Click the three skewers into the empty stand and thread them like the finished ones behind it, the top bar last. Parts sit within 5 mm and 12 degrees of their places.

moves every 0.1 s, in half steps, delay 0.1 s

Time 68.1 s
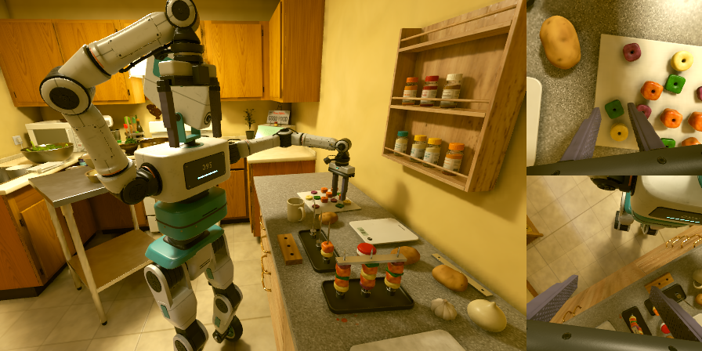C520 R459530396499600500553500585128e393498389 L593630523499600500448500585048e527559558

L512500504500468498500
L510500504500476500500
L504500502500488500500
hold
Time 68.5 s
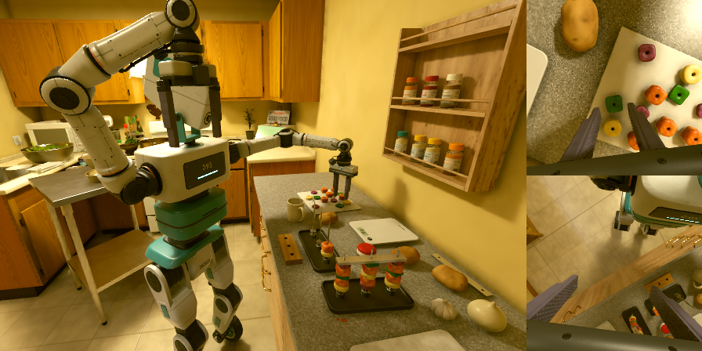C520 R459530396499600500553500585128e393498389 L595630524500600500431500572048e528559557

hold
L502526502
L502552502
L500554502
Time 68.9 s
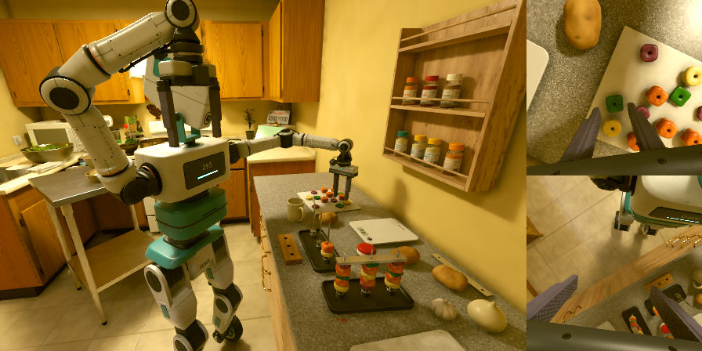C520 R459530396499600500553500585128e393498389 L595634524500600500431500572048e528561557

L500540500498500500497
L500522500
L500510500
L500504500500500500497
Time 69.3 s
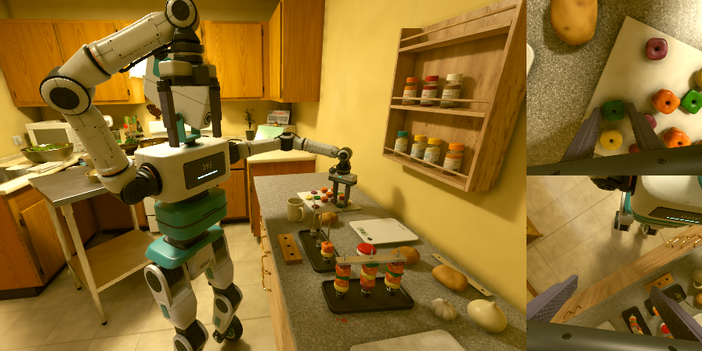C520 R459530396499600500553500585128e393498389 L595641524500600499431500572045e528564557

hold
L500500500500500500497
hold
L500500500500500500497
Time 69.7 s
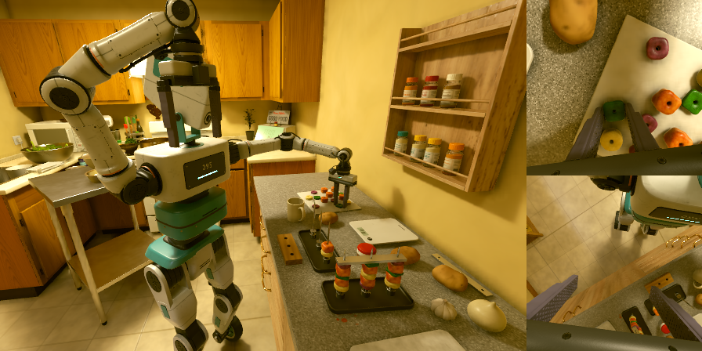C520 R459530396499600500553500585128e393498389 L595642524500600499431500572039e528564557

hold
L500500500500500500497
hold
hold
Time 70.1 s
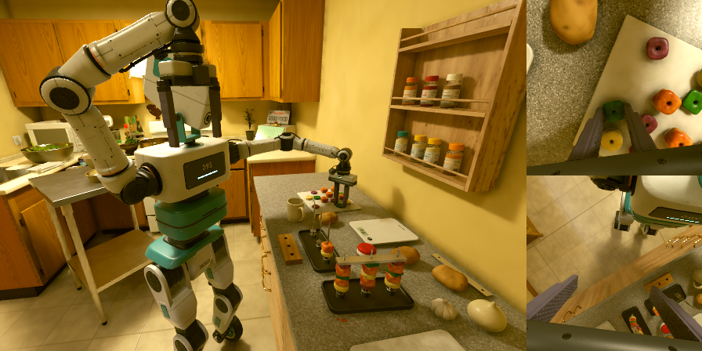C520 R459530396499600500553500585128e393498389 L595642524500600499431500572035e528564557

L498466500
L498432498500500500497
L496408490500502500500
L492400480502504500500e498460492
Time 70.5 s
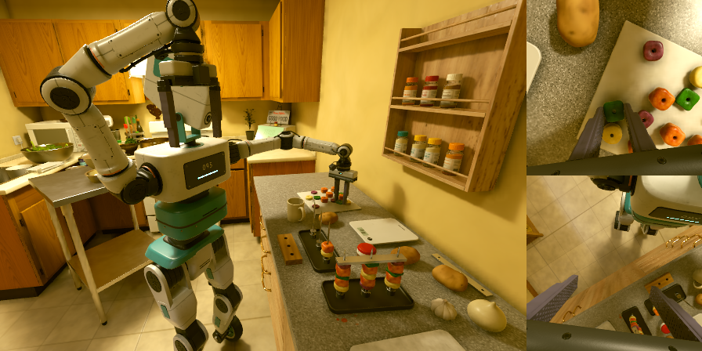C520 R459530396499600500553500585128e393498389 L595632524500600499431501572034e528560557

L484402462502506500500e500458486
L476412444500510500500e504466480
L471426430500512500500e506470474
L467438418500514502500e506470466
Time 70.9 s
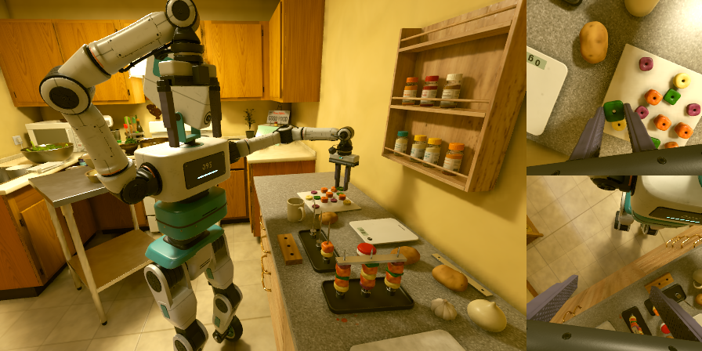C520 R459530396499600500553500585128e393498389 L591611514501600500435501576034e528552554

L465450410500516502500e508472460
L461462406500518500500e510478458
L459472404500518500500e508480456
L459478402500518502500e508480448
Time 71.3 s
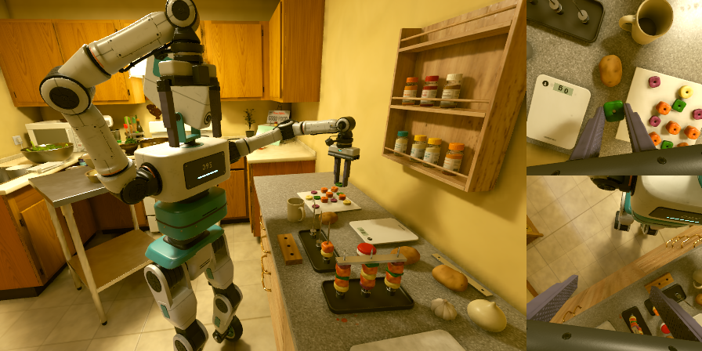C520 R459530396499600500553500585128e393498389 L583601494501600500445500584034e530546544

L459484400500518500500
L459490398498518500500
L459494400498518500500
L459498400500518502500
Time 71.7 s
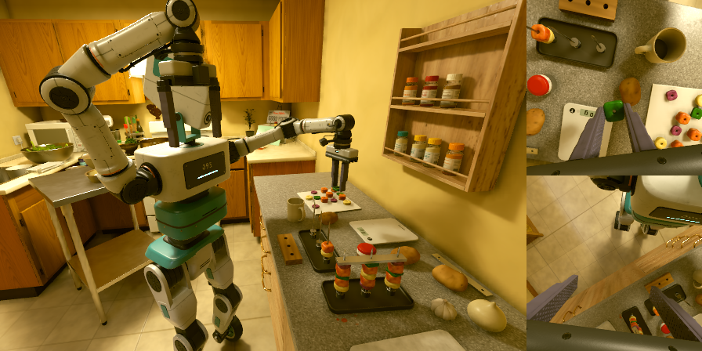C520 R459530396499600500553500585128e393498389 L573597471500600500458500591034e532543531

L457500398500518502500
L457500398498518500500
L459500400498518500500e491490422
L459500400498518500500
